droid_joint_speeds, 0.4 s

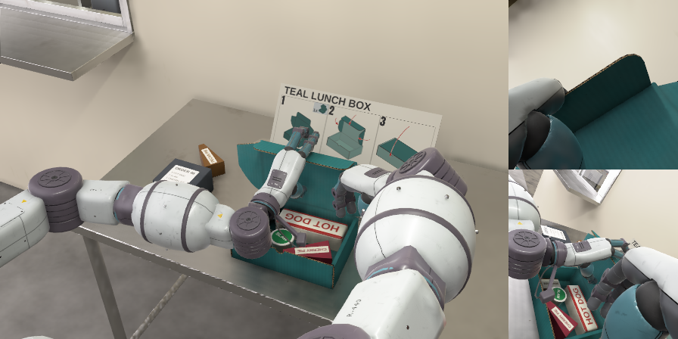R joints 40 125 -11 99 -13 50 115, 650 -502 265, 12 14 -98, 68 71 19, 46, tips 21 25 153, 30 92 155, 6 92 155. L joints 120 -4 -90 84 -17 -85 92, 869 -334 203, 89 -6 -44, -44 2 -90, 110, tips 21 4 153, 30 -127 154, 6 -126 155. Torso joints 273. Base. Camera -169 -669 1023, 73 33 -61, 38 -93 -5

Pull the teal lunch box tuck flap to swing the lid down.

[-0.32, -0.09, 0.23, -0.32, 0.13, -0.02, 0.05, 0.58, 0.000, 0.000, 0.000, 0.000, 0.000, 0.000, 0.000, 0.000, 0.000, 0.50, 0.08, 0.23, 0.38, 1.29, -0.30, -0.21, 0.28, 0.000, -0.034, 0.000, 0.000, 0.000, 0.000, 0.000, 0.036, 0.000, -0.002, 0.000, 0.000, 0.000]
